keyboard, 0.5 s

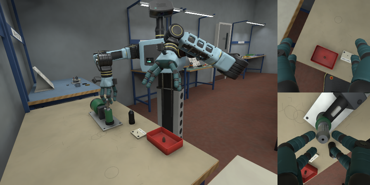R -178 241 722, 0 100 0, 23 0 97, 28, tips 18 -22 131, 19 22 131, -19 22 131, -19 -22 131. L 79 118 505, -32 83 -46, -82 0 57, 112, tips 19 66 131, 19 -66 131, -19 -66 131, -19 66 131. Base. Camera 399, -2 27 96, 100 6 0

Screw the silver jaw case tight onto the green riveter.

R> d1 f1 q1 x9 thumb -1 5 0 index 0 -6 0 middle 0 -5 0 ring 0 5 0
